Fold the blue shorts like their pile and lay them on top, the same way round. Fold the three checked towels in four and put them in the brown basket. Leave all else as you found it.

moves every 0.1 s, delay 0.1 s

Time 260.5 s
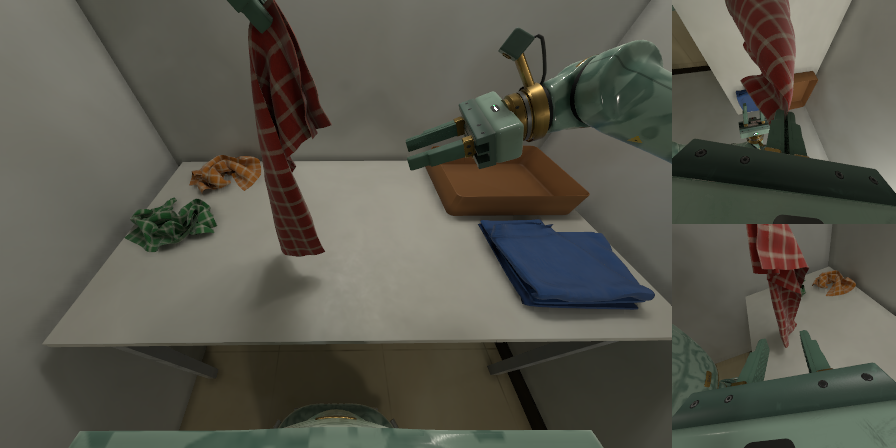C548 R529549331413547514515500599044e627539274 L479511341558575532505458591003e397500281 E500549

hold
hold
hold
hold
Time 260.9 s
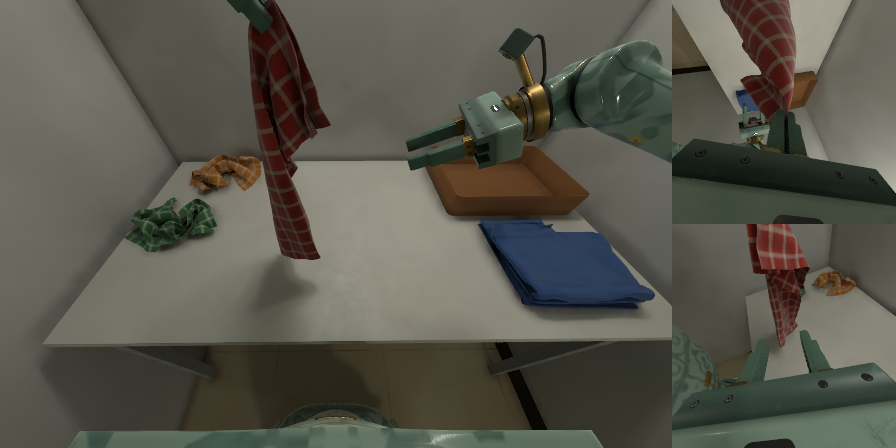C548 R529549331413547514515500599044e627539274 L479511341558575532505458591003e397500281 E500549

hold
hold
hold
hold
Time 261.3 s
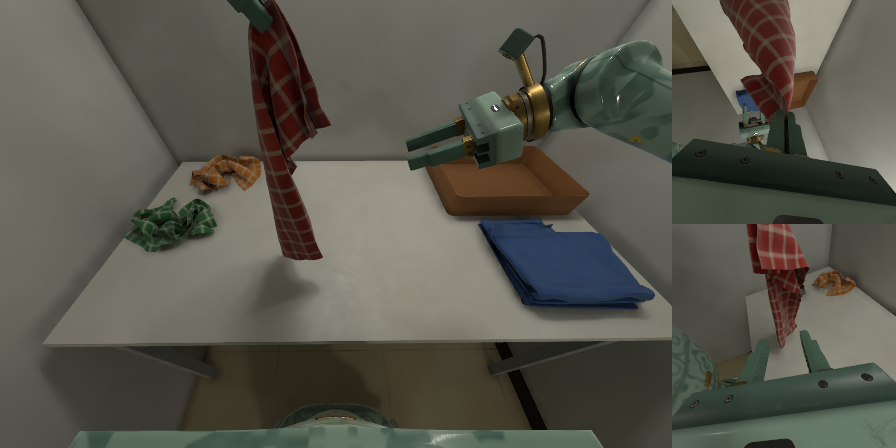C548 R529549331413547514515500599044e627539274 L479511341558575532505458591003e397500281 E500549

hold
hold
hold
hold
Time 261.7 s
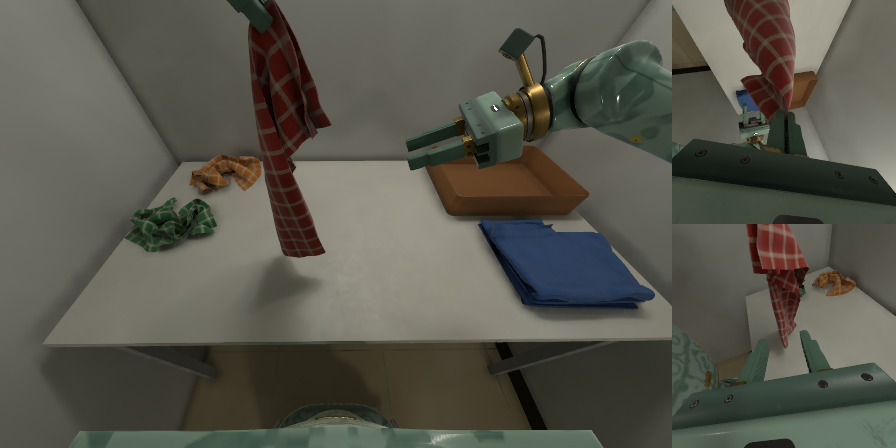C548 R529549331413547514515500599044e627539274 L479511341558575532505458591003e397500281 E500549

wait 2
R495495494500504500503
R490490488500509500500
R486487485500511500500
R485486486500513500500e502482495
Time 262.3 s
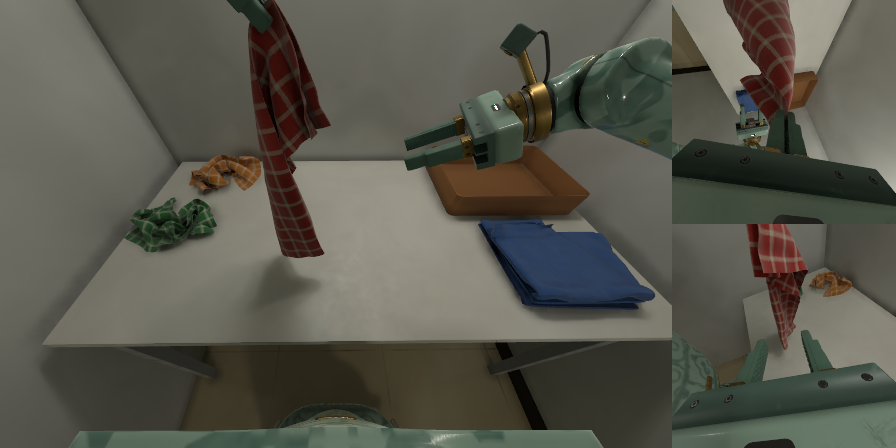C548 R527547329414547519521500598047e628537272 L479511341558575532505458591003e397500280 E500549

R483486487500514500500
R480485487500515500504
R477485489499516500500
R475486492499518500500
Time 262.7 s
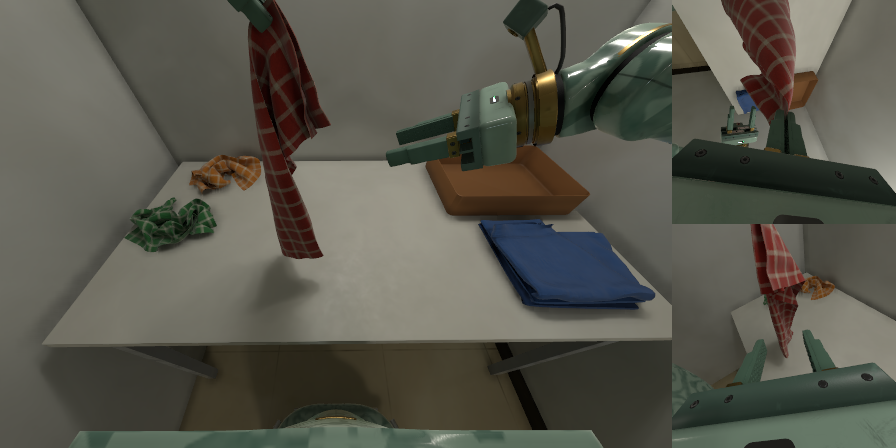C548 R520541323419547536541500591051e628529272 L479511340558575532505458591003e397500281 E500549

R473487496500519500500
R472486500500519500500
R471487504500518500500
R472489506500517500503
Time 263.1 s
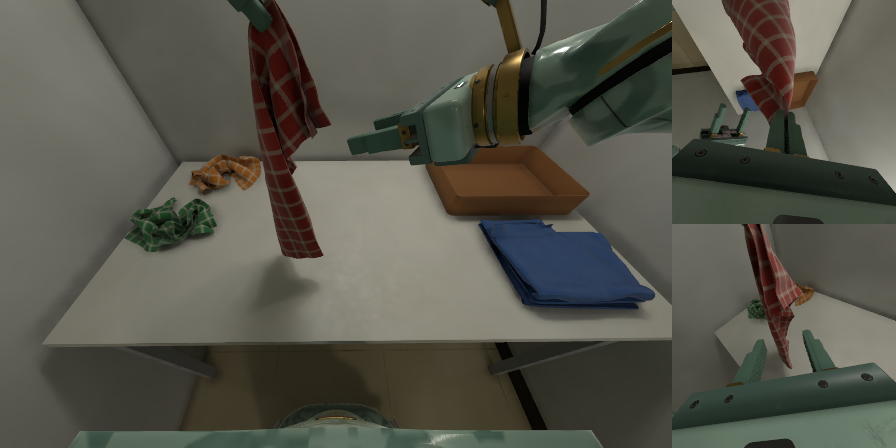C548 R509535321432547556564500577051e617517281 L479511341558575532505458591003e397500281 E500549

R476492508500515501500
R481495509500513501500
R486502511500508500500
R489507512
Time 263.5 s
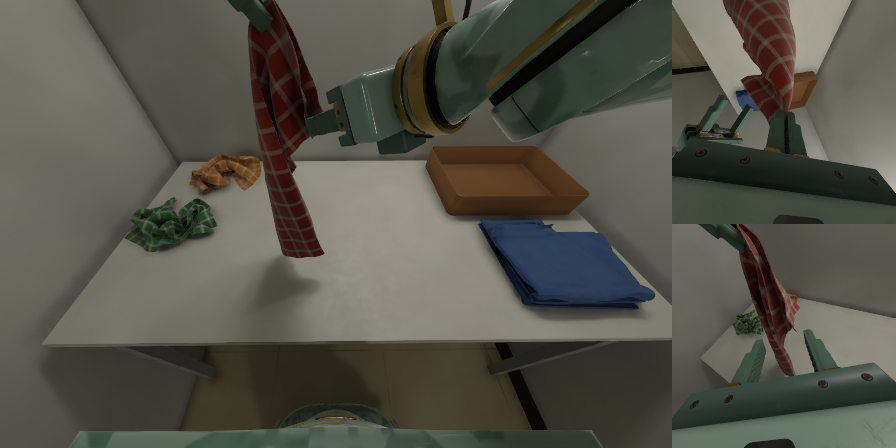C548 R498531325446547570579500561054e600505290 L479511341558575532505458591003e397500281 E500549

R494506509
hold
hold
hold
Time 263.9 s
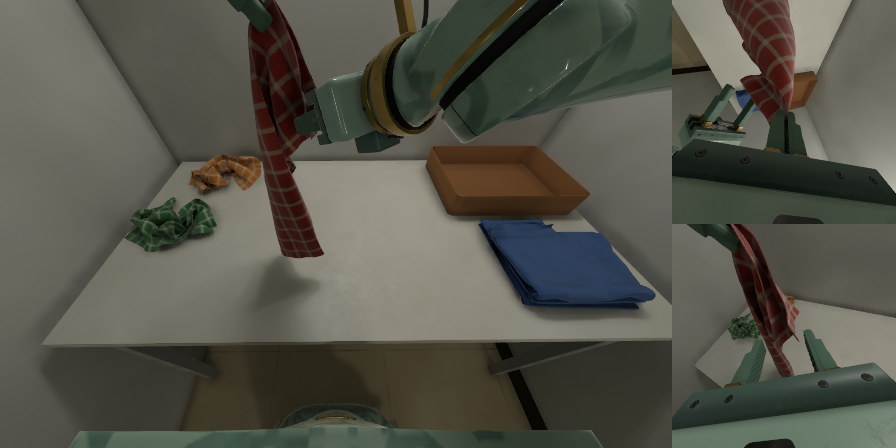C548 R495533328448547571581500559054e596506293 L479511340558575532505458591003e397500280 E500549

hold
hold
hold
hold
hold
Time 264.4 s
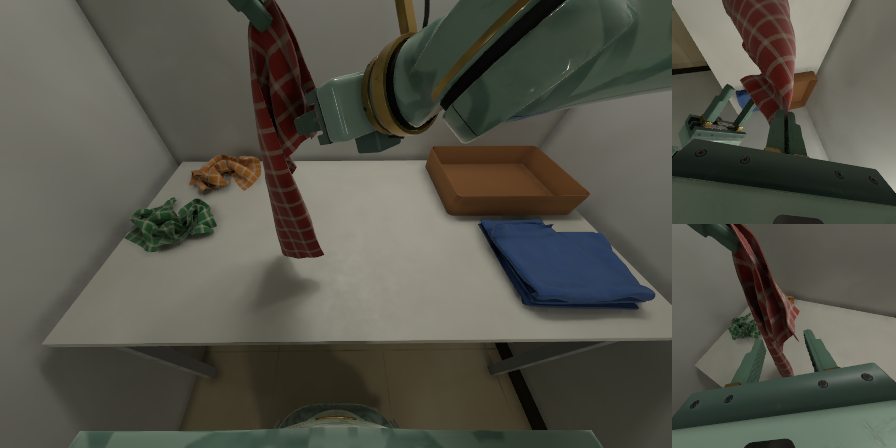C548 R495533328448547571581500559054e596506293 L479511340558575532505458591003e397500281 E500549

hold
R497503503
R494506507500500500497
R493508509
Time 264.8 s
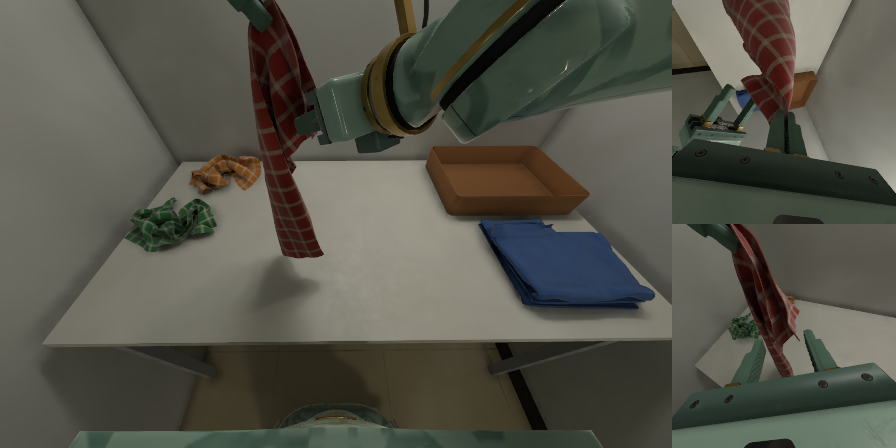C548 R495534329448547571581500559054e595506294 L479511341558575532505458591003e397500281 E500549

R493508510500500501493
R493507510
R494506509500500500500
R496503506
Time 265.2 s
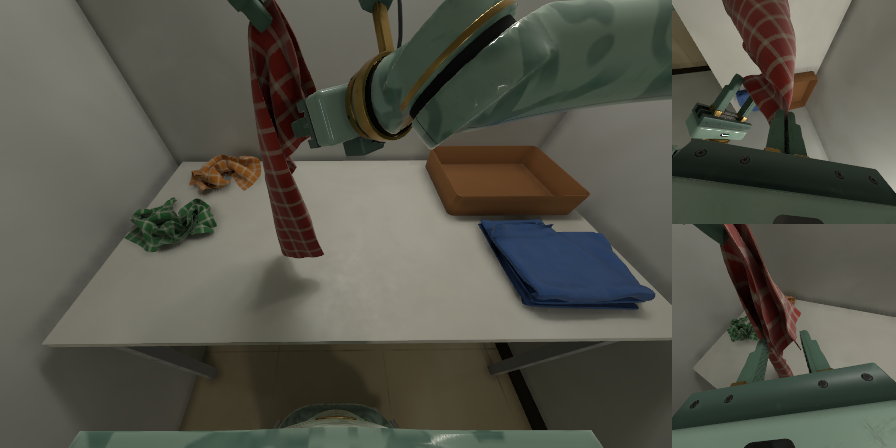C548 R492537333447547571581501559044e593509296 L479511340558575532505458591003e397500281 E500549

hold
hold
hold
hold
hold
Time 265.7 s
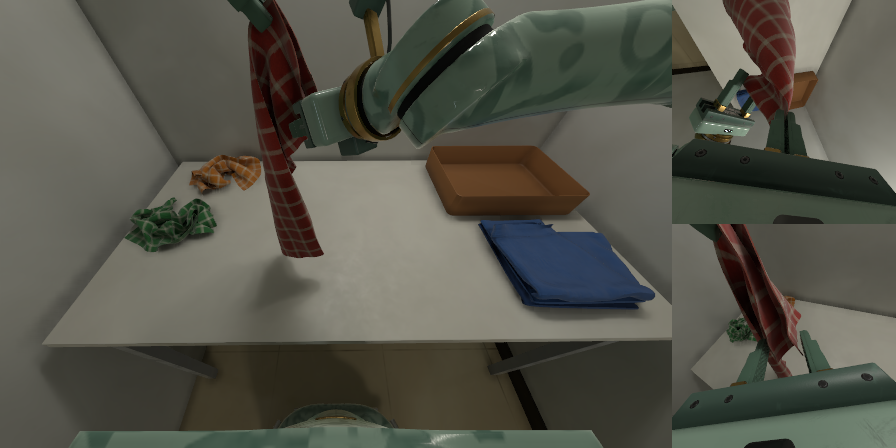C548 R491538335448547571581500559044e591510297 L479511340558575532505458591003e397500281 E500549

R500500499500500500486
hold
hold
hold
R500499499500500500488
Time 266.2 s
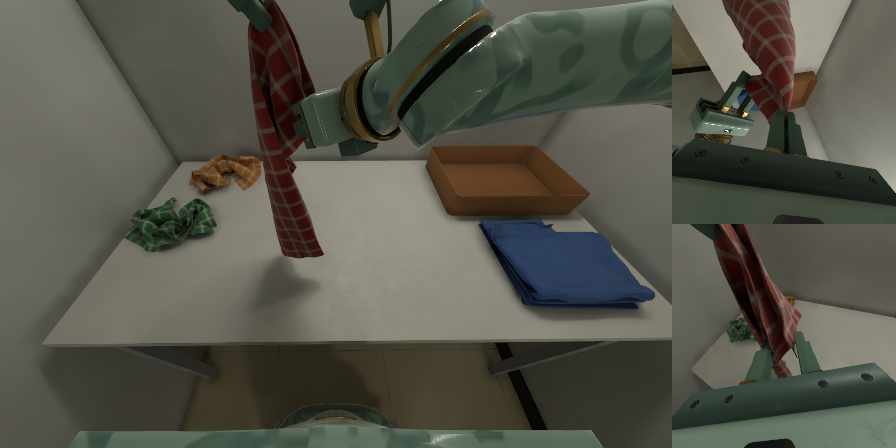C548 R491538335448547571581500559030e591510297 L479511340558575532505458591003e397500281 E500549

hold
hold
hold
R500500500500500500491
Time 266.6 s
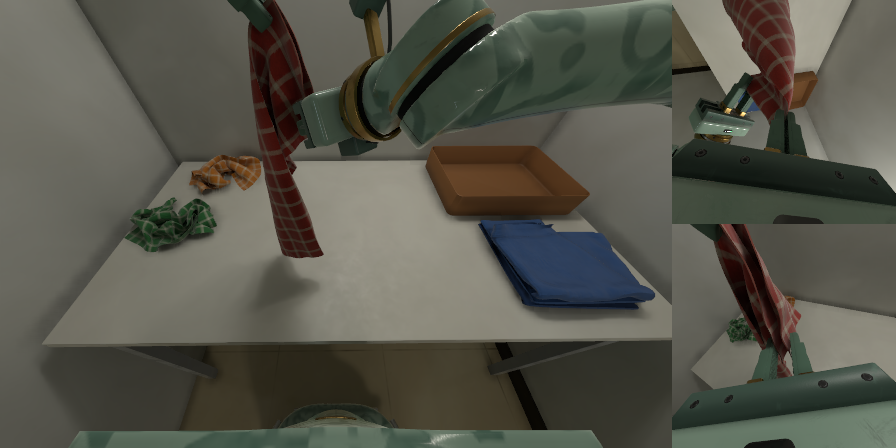C548 R491538335448547571581500559018e591510297 L479511340558575532505458591003e397500281 E500549

hold
R500499499500500500497
R500499499
R500499499500500500505
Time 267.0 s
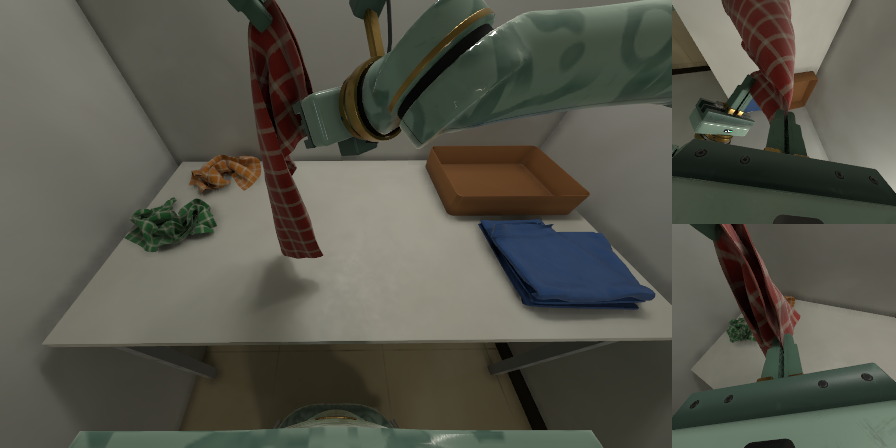C548 R491538335448547571581500559003e591510297 L479511340558575532505458591003e397500281 E500549

R500500500500500500495
hold
hold
hold
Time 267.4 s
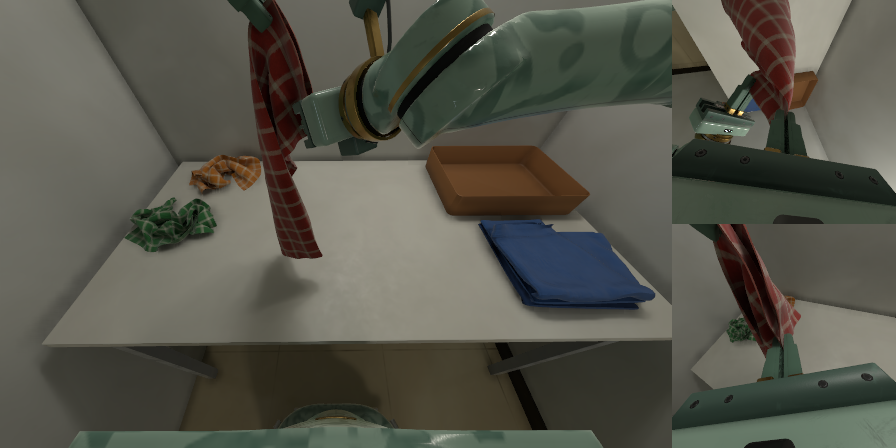C548 R490538335448547571581500559003e591510297 L479511340558575532505458591003e397500281 E500549

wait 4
R507495501501498497500 L503496500501500500500
R513490503501495493500 L506493501503500501500
R516488504501494491500 L509491502505501501500
R517488504502494490500 L510491502505501501500
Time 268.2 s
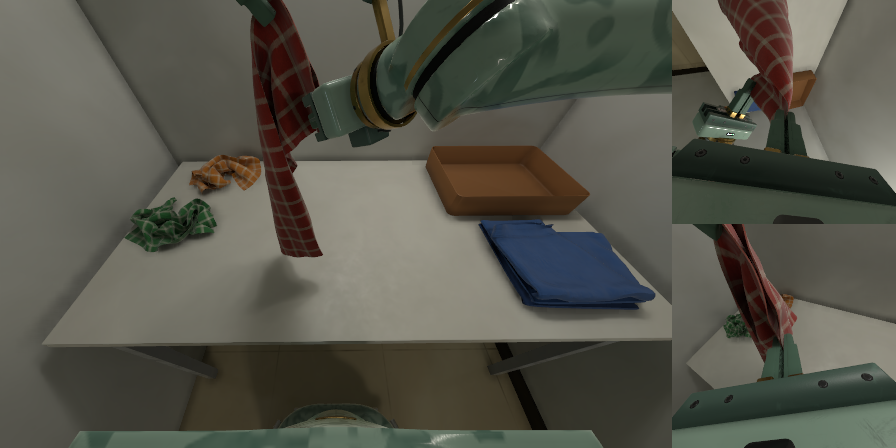C548 R494536336448550569578495563003e594509296 L481509341557575534505456589003e398499281 E500549

R517487505502494490500 L509491502506501501500
R518486506502494489500 L510491502506501501500
R520485507502493488500 L512491503506501501500
R522484507502492488500e511492488 L513491504507500501500
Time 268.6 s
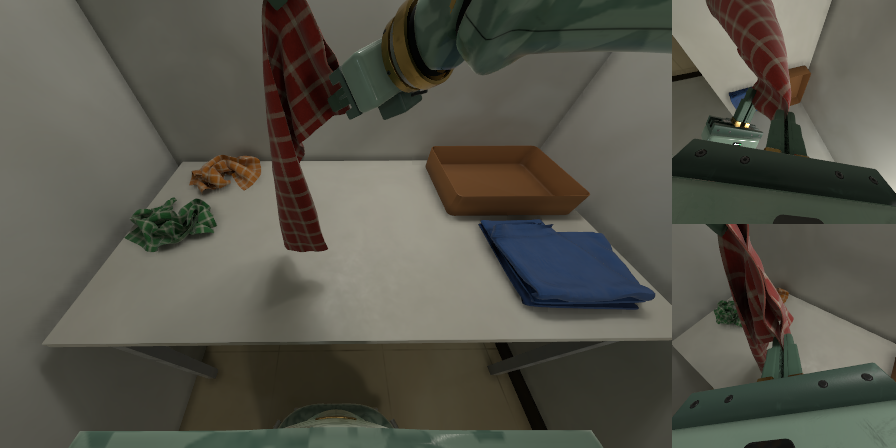C548 R502530338450556566570481569003e600506291 L485505342557573539508449585002e401497282 E500549

R523483508502492487500 L514491505507500501500
R524483509502492486500 L515491505507501501500
R525481510502491485500 L516491505508502502500
R527481512503490484500 L517492506509501502500
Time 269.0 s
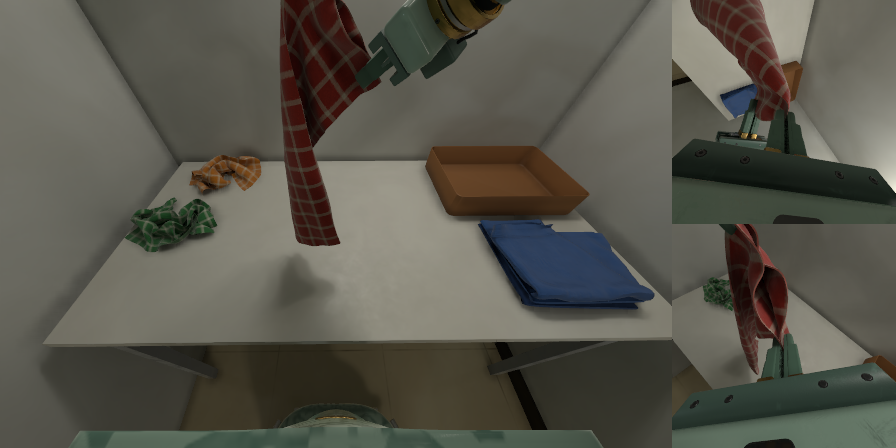C548 R512524342453564561556467576003e604504287 L491502345556570545510440580002e406495283 E500549

R527480512503490484500 L518493506509501501500
R527479512503491484500 L518494506508501501500
R527479513503491484500 L519494506508501501500
R527480514502491485500 L520495507508501502500
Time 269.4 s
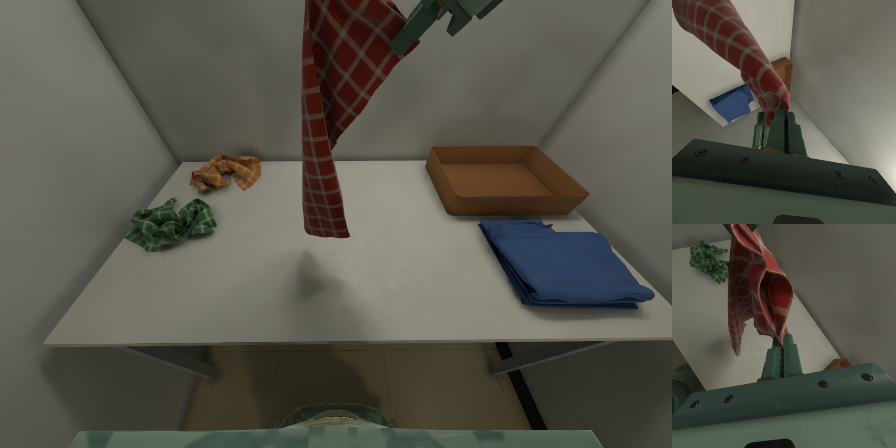C548 R523515348461571558535454581003e605502285 L499499348555565552513432572002e411493285 E500549

R526480514502491486500 L520495508508501502500
R525481514503492486500 L519496508508501501500
R523482514503492486500 L519496507508501501500
R520483513502492487500 L517496507507501501500
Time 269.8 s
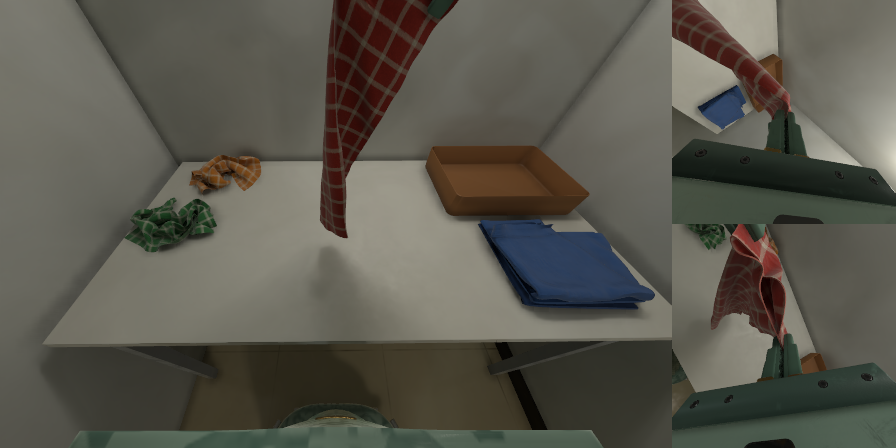C548 R534507354469577556514446583003e602499285 L507498352554561559516424563002e418492287 E500549

R520484512502493488500 L517497507506501501500
R519484512502494489500 L517498507506501501500
R517485512502494490500 L515498506506501501500
R516486511502494491500 L514498506505501501500
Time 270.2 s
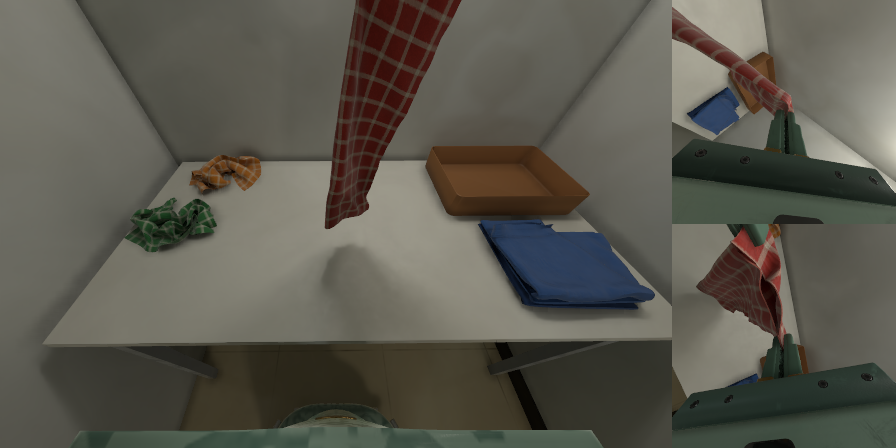C548 R542500359476581554495443582003e598497286 L514497355553556563519419556002e424491289 E500549

R515487510502495491500 L513498506505501501500
R514488509502496492500 L513498505505501501500
R508493506501497495500 L508499503
R503497502501499498500
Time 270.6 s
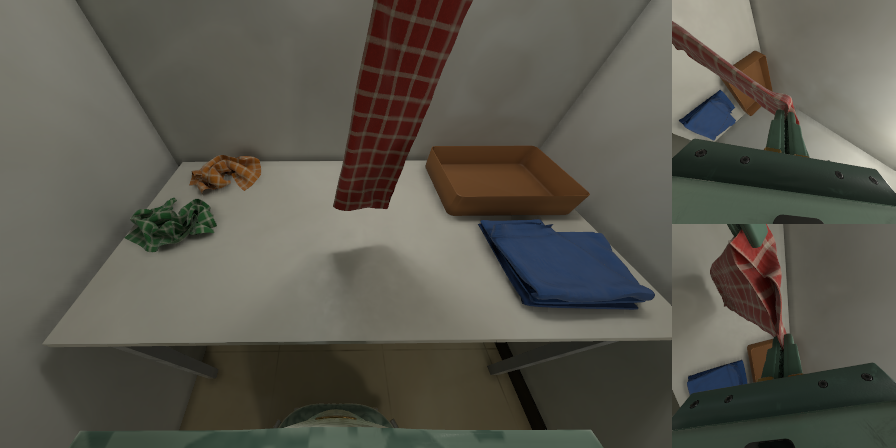C548 R548495364482582555483443580003e593494287 L520496358554553566521416550002e430492290 E500549

hold
hold
hold
hold
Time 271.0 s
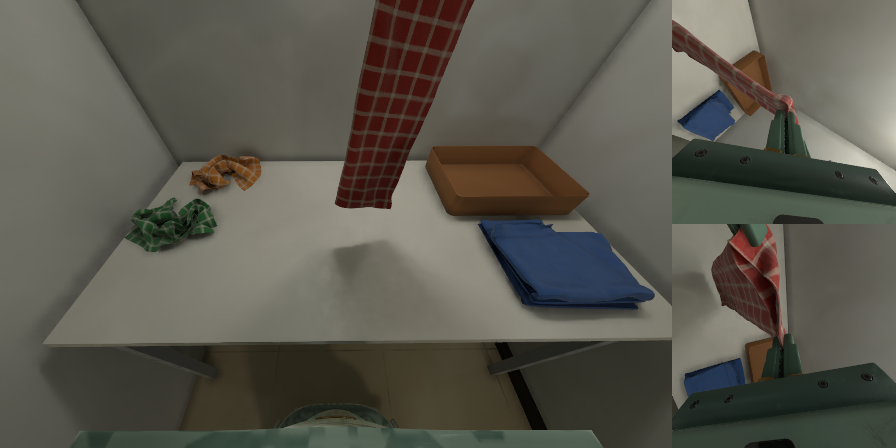C548 R549495364482582555482442580003e592494288 L520496358554553566521416550002e430492291 E500549

hold
hold
hold
hold
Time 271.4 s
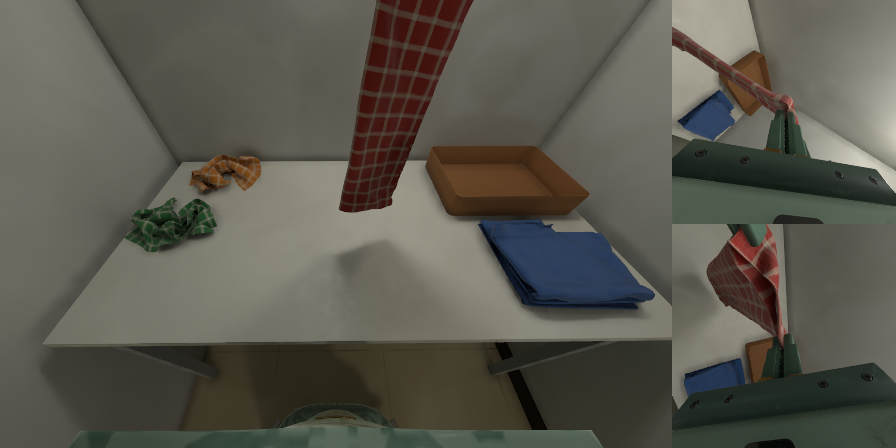C548 R549495364482582555482442580003e592494288 L520496358554553566521416550002e430492290 E500549

hold
hold
hold
hold
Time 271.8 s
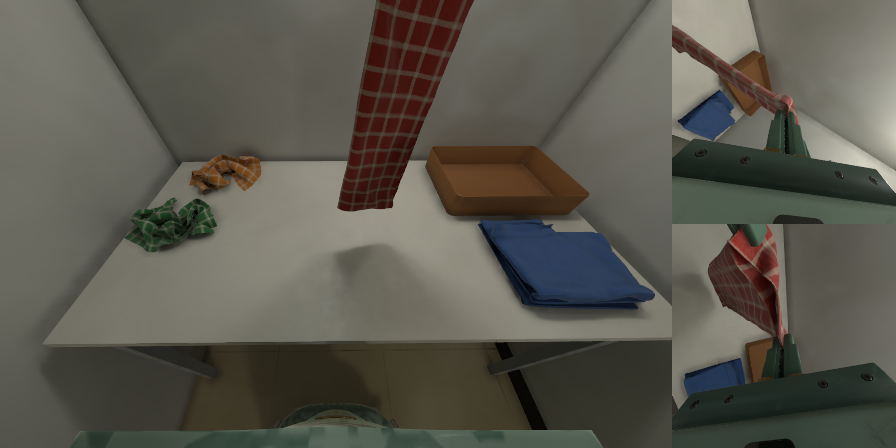C548 R549495364482582555482442580003e592494288 L520496358554553566521416550002e430492290 E500549

hold
hold
hold
hold
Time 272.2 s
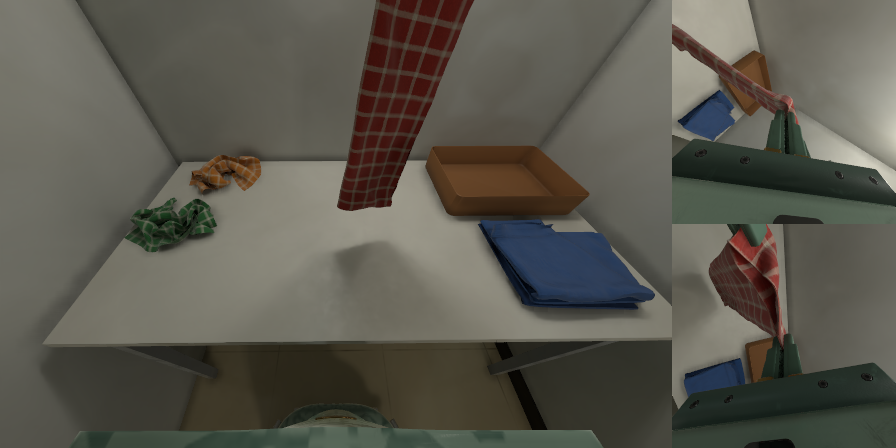C548 R549495364482582555482442580003e592494288 L520496358554553566521416550002e430492290 E500549

hold
hold
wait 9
B501498499
B503495498
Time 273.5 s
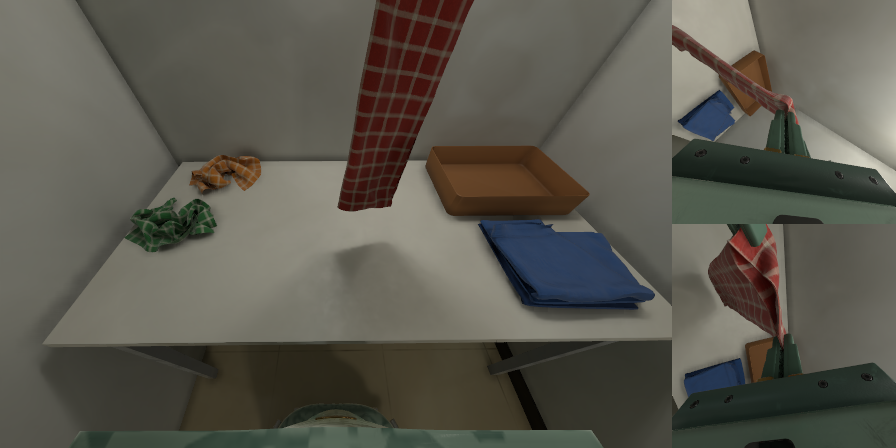C548 R549495364482582555482442580003e592494288 L520496358554553566521416550002e430492290 E500549

B506492497
B508489496
R501500500 B510486495
B513483494
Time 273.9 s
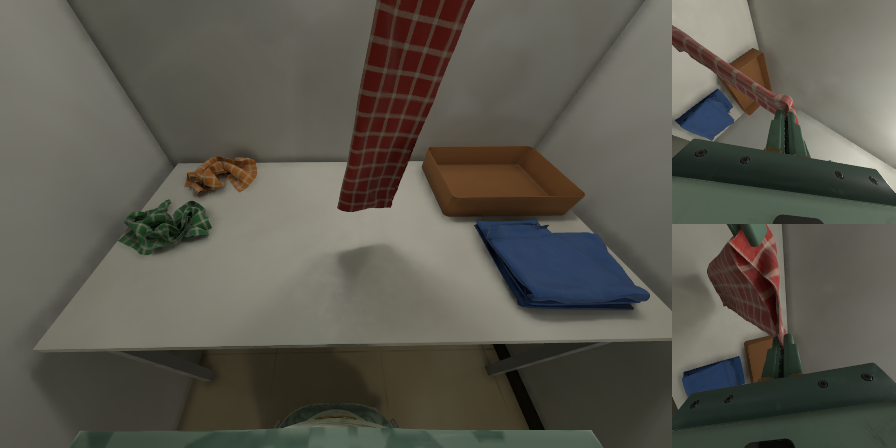C548 R549495364482582555482442580003e592494288 L520496358554553566521416550002e430492291 E500549

B515480493
B516477492
B518474491
B520472490
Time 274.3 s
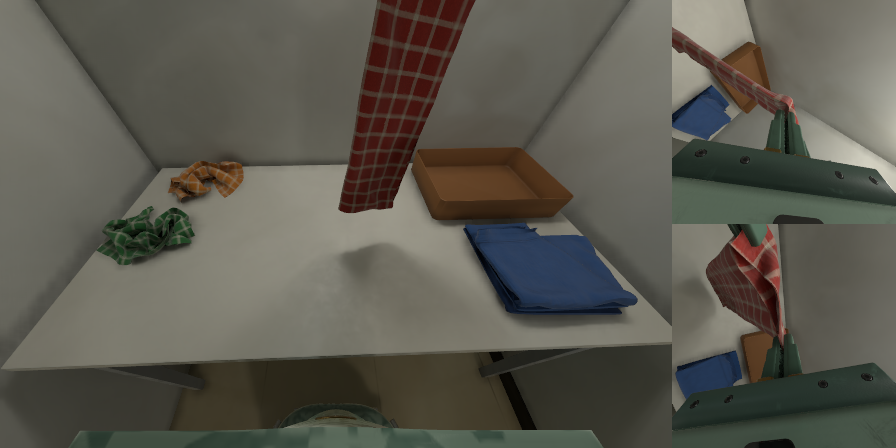C548 R549495364482582555482442580003e593494287 L520496358554553566521416550002e430492290 E500549

B521470489
B522469489
B523467488
B524466488
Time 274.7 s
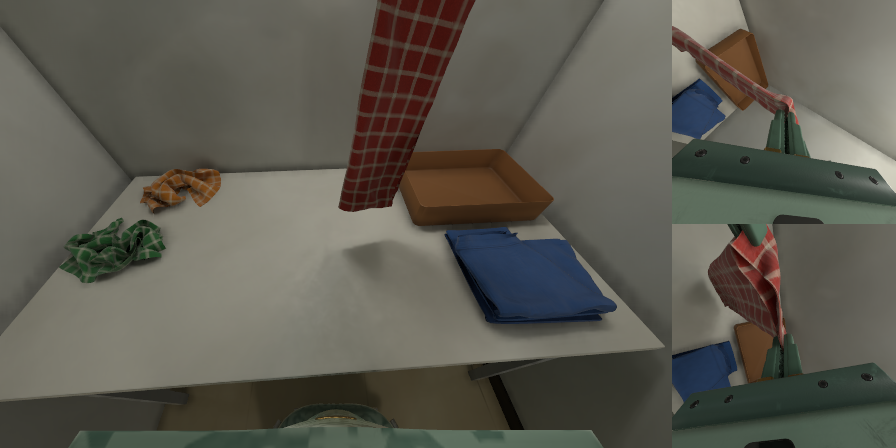C548 R549495364482582555482442580003e592494288 L520496358554553566521416550002e430492291 E500549

B525465487
B525465487
B525464487
B525465488
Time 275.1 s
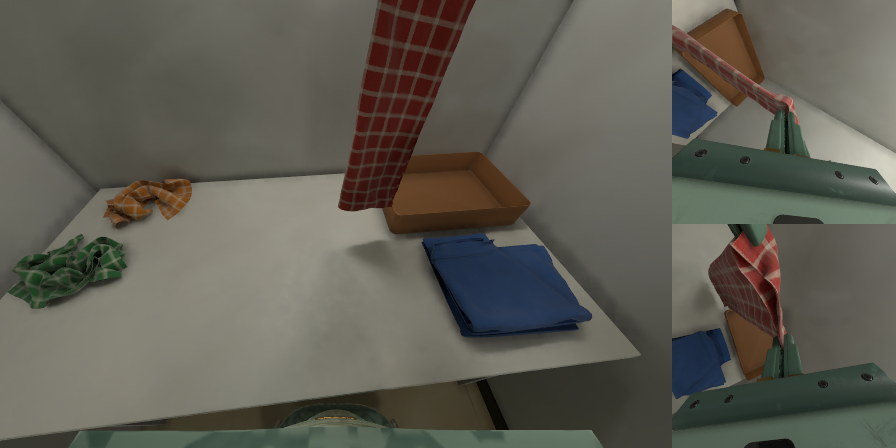C548 R549495364482582555482442580003e592494287 L520496358554553566521416550002e430492290 E500549

B525465488
B525465488
B523467488
B522468488
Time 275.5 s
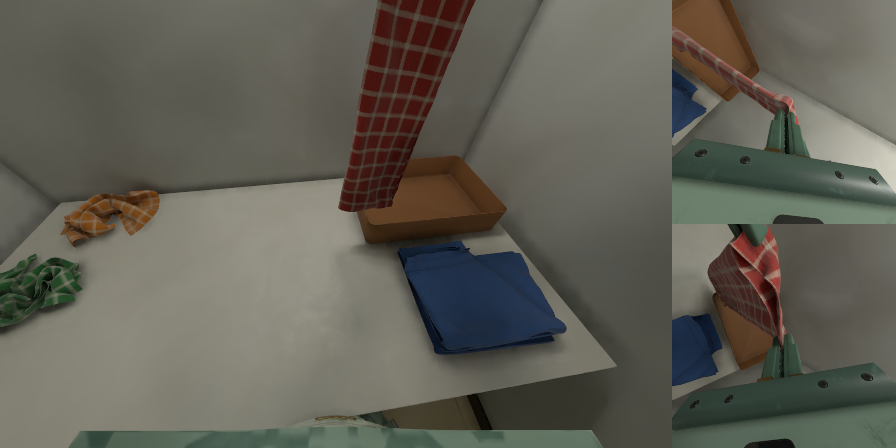C548 R549495364482582555482442580003e592494287 L520496358554553566521416550002e430492290 E500549

B521470489
B520472490
B519474491
B517476491
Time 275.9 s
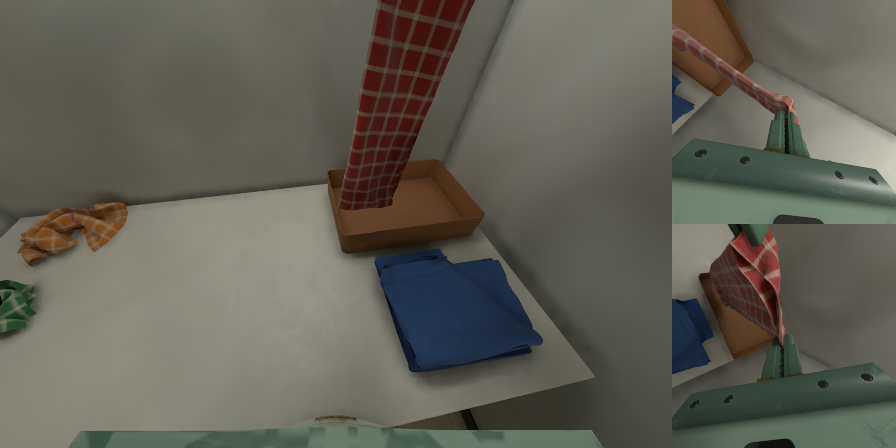C548 R549495364482582555482442580003e592494288 L520496358554553566521416550002e430492290 E500549

B515478492
B513482493
B512485495
B509488496
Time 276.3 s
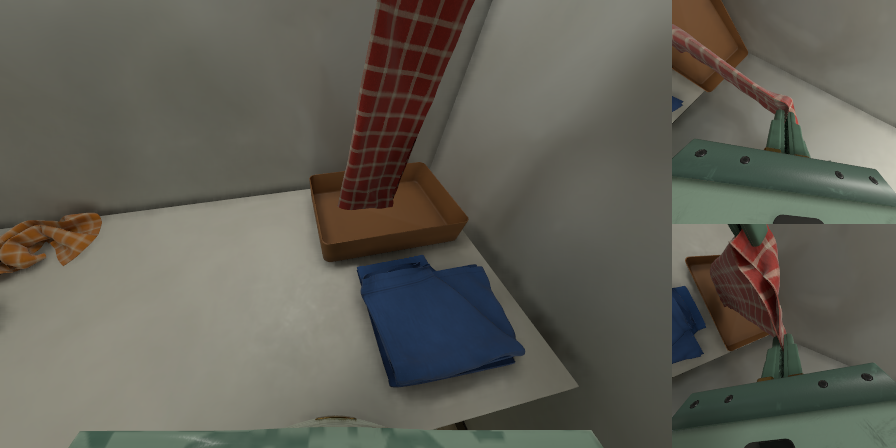C548 R549495364482582555482442580003e592494288 L520496358554553566521416550002e430492290 E500549

B506491497
B504494498
hold
hold
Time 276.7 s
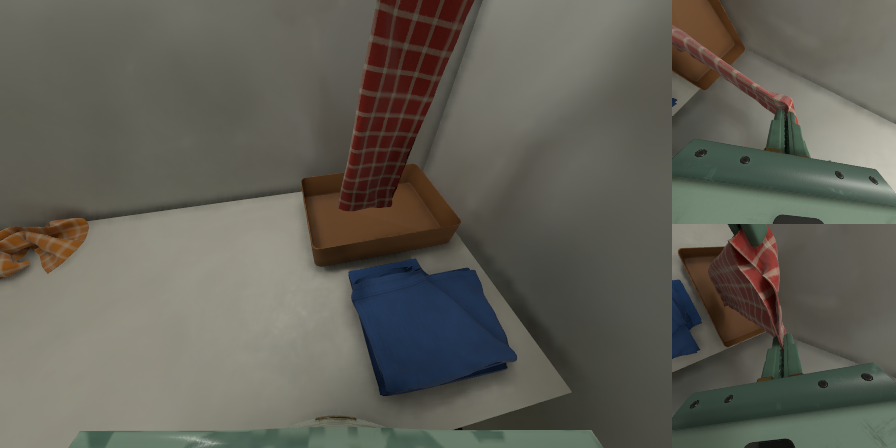C548 R549495364482582555482442580003e592494287 L520496358554553566521416550002e430492290 E500549

hold
hold
hold
hold
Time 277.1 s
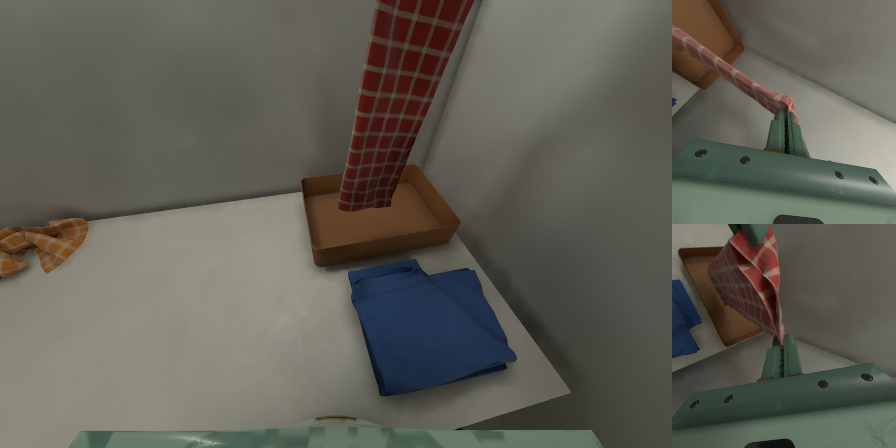C548 R549495364482582555482442580003e593494288 L520496358554553566521416550002e430492291 E500549

hold
hold
hold
hold
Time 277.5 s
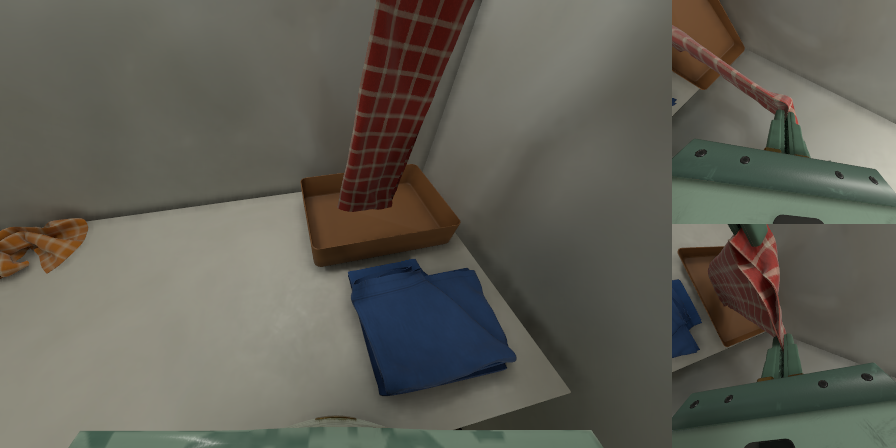C548 R549495364482582555482442580003e592494288 L520496358554553566521416550002e430492290 E500549

hold
hold
hold
hold
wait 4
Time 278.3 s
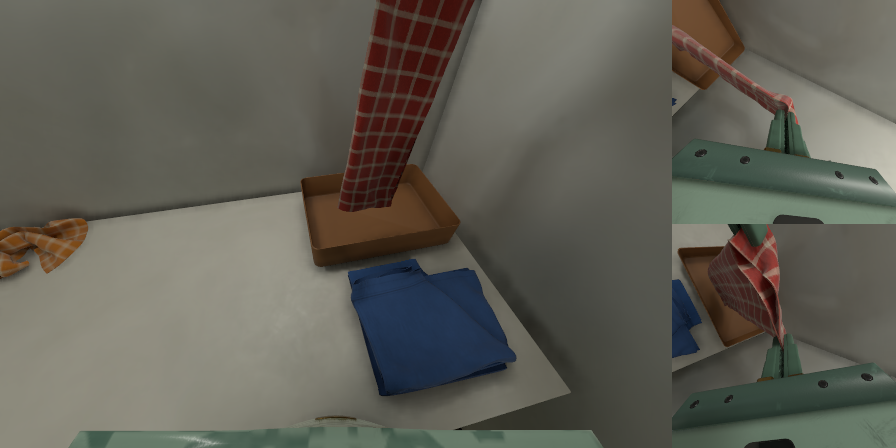C548 R549495364482582555482442580003e592494288 L520496358554553566521416550002e430492290 E500549

hold
hold
R500505497498500500500 L500506497499500500500
R501511495497500499500 L501513495498500500500
R502516495496500499500 L502519495497500499500
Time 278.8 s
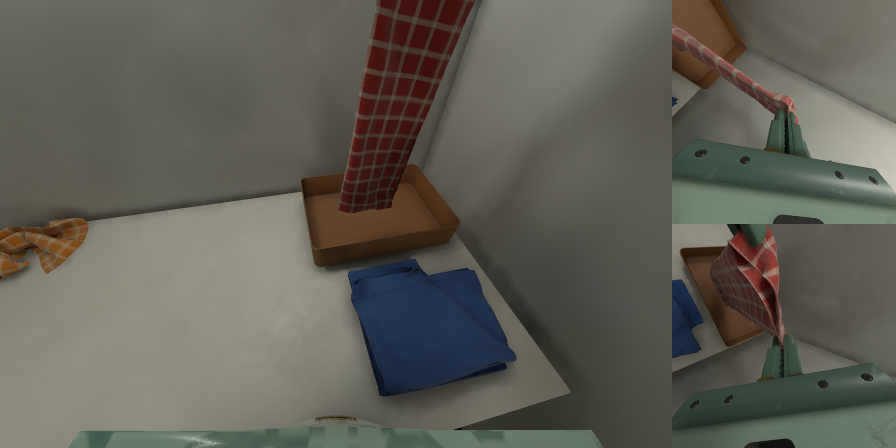C548 R549497363483583554482444581003e593495288 L520498357554553565521417551002e430492291 E500549

R502518494495500499500 L502521494496500499500
R502520493494500499500 L502524493496500499500
R501521492494500499500 L502525492495500500500
R502522492493500499500 L502526492495500500500
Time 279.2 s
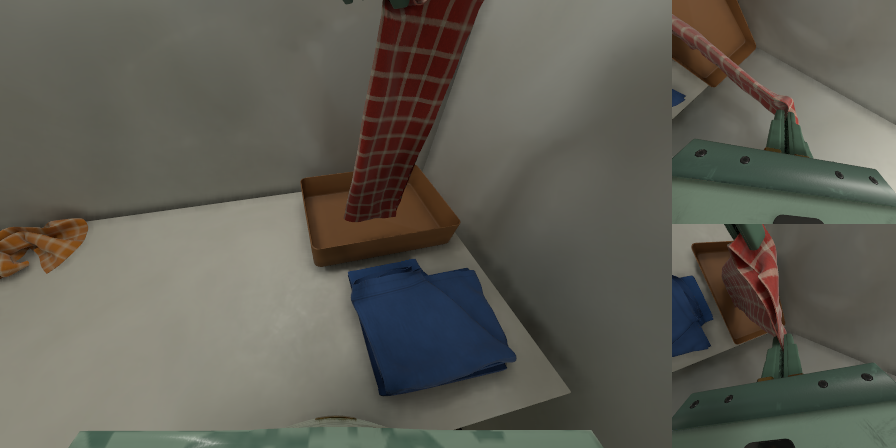C548 R550505361484586548481450584003e595497288 L521508355554556563519419556002e428494292 E500549

R503522492493500499500 L503527492495500499500
R502521493494500499500 L502525493496500499500
R502518493495500499500 L501522494496500499500
R501516494495500499500 L501519494496500500500
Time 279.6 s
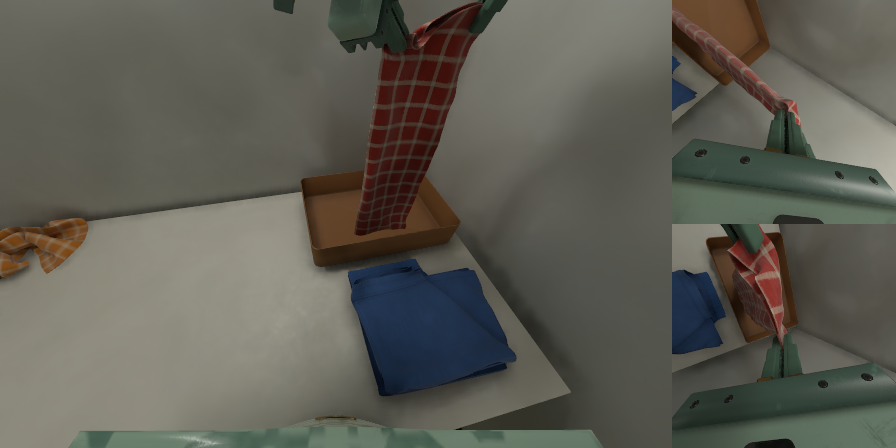C548 R551515358486591540480458588003e598500288 L522519352555559559518423561002e426497293 E500549

R501513495496500499500 L502516495497500500500
R501507497497500499500 L501509496
L500503498
hold
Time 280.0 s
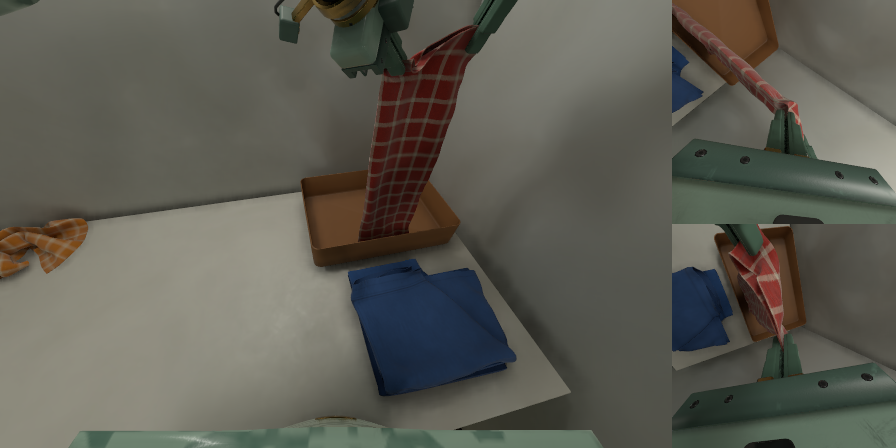C548 R551519357487593535479463590003e599502289 L523524350556561557518425563002e425500295 E500549

hold
hold
hold
hold
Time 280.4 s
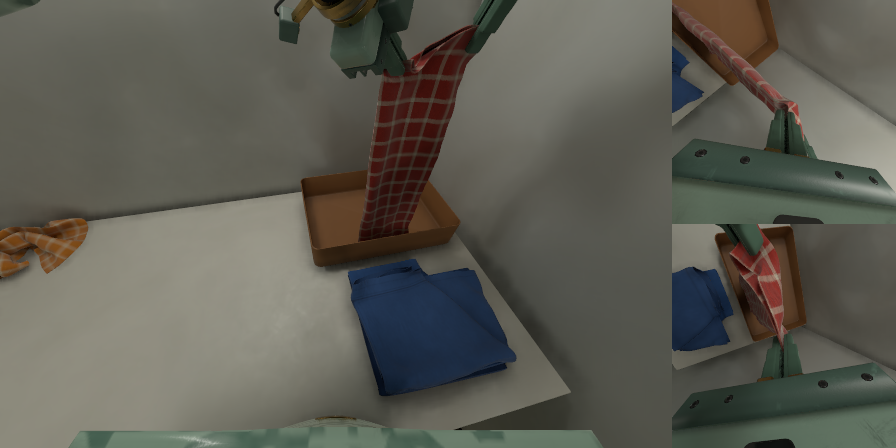C548 R551519357487593535479463591003e599502289 L523524351556561557518425563002e425500295 E500549

hold
hold
R500500499
hold
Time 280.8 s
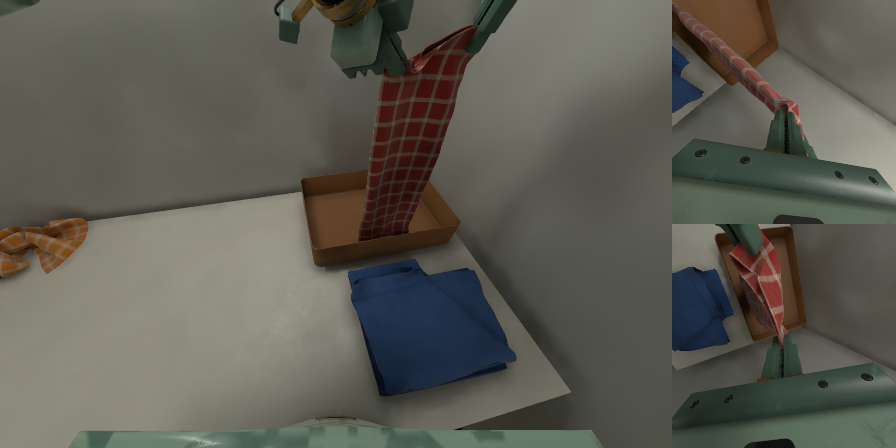C548 R551519357487593535479463590003e599502289 L523524351556561557518425563002e425500295 E500549

hold
R500499499
hold
hold
hold
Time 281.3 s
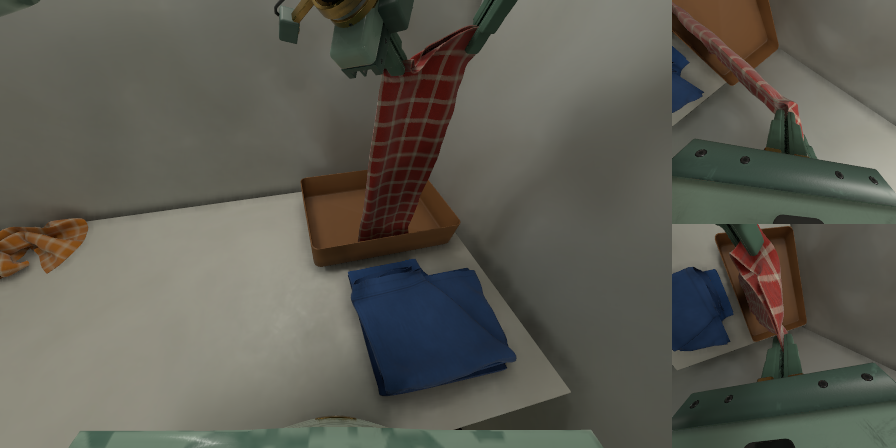C548 R551519357487593535479463590003e599502289 L523524351556561557518425563002e425500295 E500549

hold
hold
R499505503 L499506503500501500500
R498512507 L498512507501501501500
R497516509 L497515510501501501500
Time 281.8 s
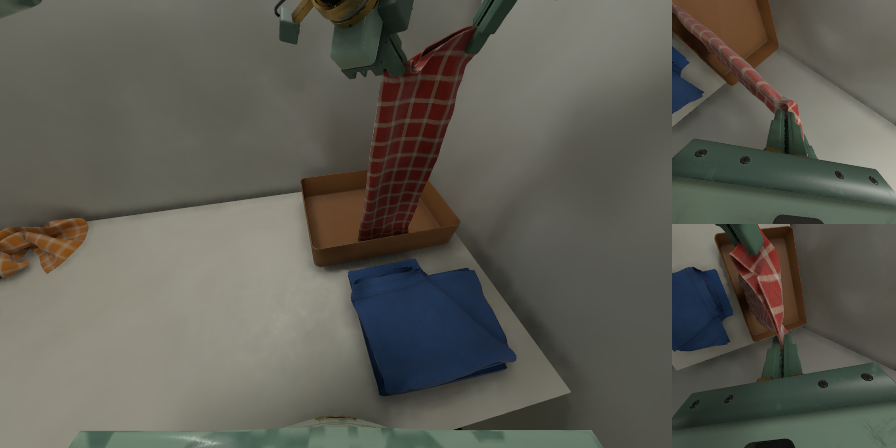C548 R551520357487593535479463590003e599502289 L523525351556561556518425563002e425500295 E500549

R497515510501500501500 L497515510501502502500
R497514511502500501500 L497515510503502502500
R497514512503500501500 L497515512506501502500
R496515514504500501500 L497515514507501502500
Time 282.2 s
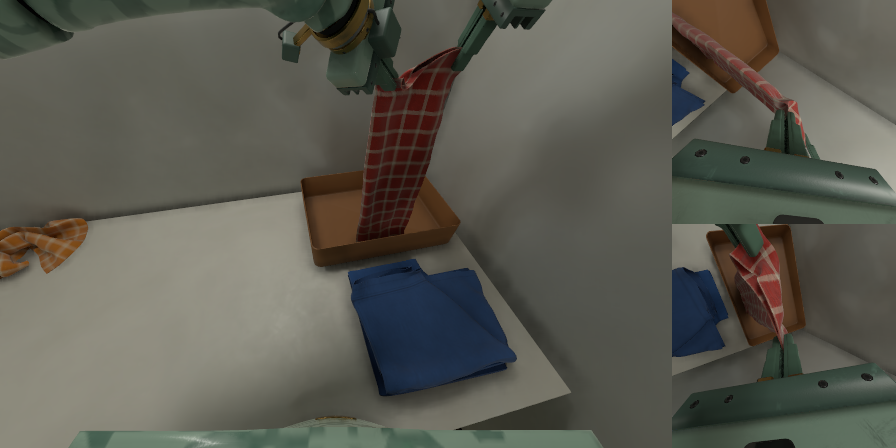C548 R550527362486592536480462590003e599506292 L522532355556561557522424561002e424505297 E500549

R496516515505500501500 L497515516507501503500
R496516516505500501500 L496516517507501503500e500510504
R496517517505500501500e499511505 L496518518507501503500e499511504
R495519519505500501500 L496519519507501502500e499514505
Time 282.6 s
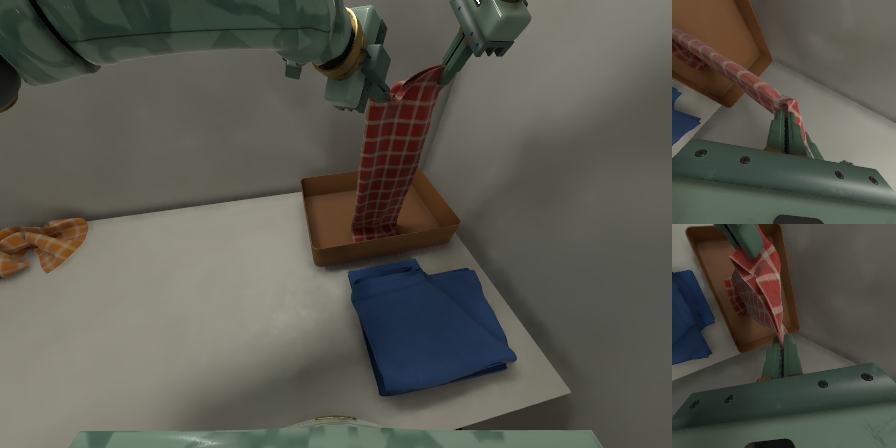C548 R548534369485590542480456588003e599512294 L520539362554557562526419552002e424509299 E500549

R495519519506500501500 L496519519507501502500
R496520519506500502500 L495520519507501502500
R496521520506500502500 L495522520506501502500
R495522521506500502500 L495523521506501502500
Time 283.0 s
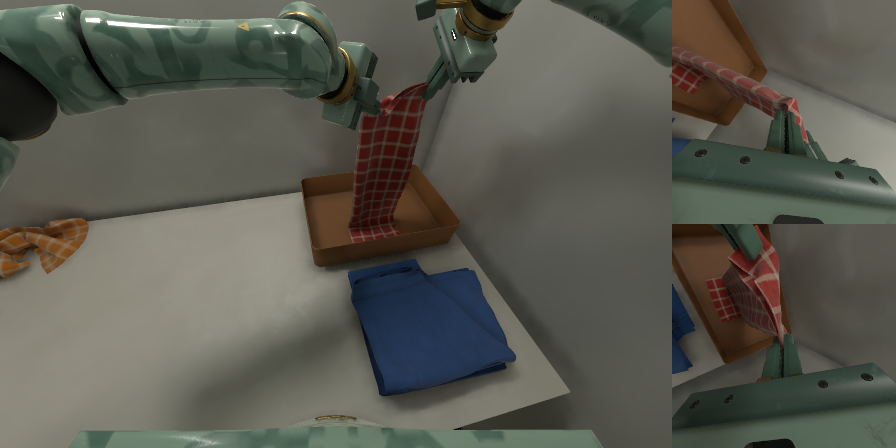C548 R546542377484586548481449584003e598517297 L518548371553552566529415544002e424517302 E500549

R495522522507500501500 L496522522507501502500
R495522521507500501500 L496522521507501502500
R495522521507500502500 L496522521507500502500
R495522521507500502500 L495521521506500502500e506518504
